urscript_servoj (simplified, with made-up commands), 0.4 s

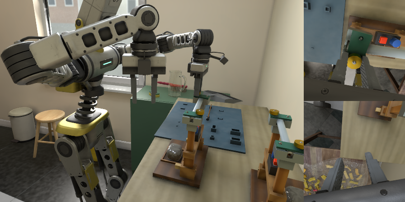R joints 125 64 -99 99 -71 109 -73, 401 -331 333, 1 0 -100, 94 35 1, 41. L joints 106 -2 -92 50 -76 98 46, 522 -25 274, -1 0 -100, -12 -99 0, 24. Torso joints 464. Base. Camera 583 -866 532, -27 90 -34, 96 29 2
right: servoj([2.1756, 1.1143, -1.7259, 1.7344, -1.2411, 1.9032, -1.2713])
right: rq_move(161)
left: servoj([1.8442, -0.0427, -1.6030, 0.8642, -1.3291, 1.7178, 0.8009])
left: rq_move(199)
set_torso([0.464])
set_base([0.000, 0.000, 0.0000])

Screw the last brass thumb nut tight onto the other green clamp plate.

left: servoj([1.8464, -0.0422, -1.6053, 0.8730, -1.3292, 1.7118, 0.8426])
left: rq_move(255)
set_base([0.000, 0.000, -0.0001])
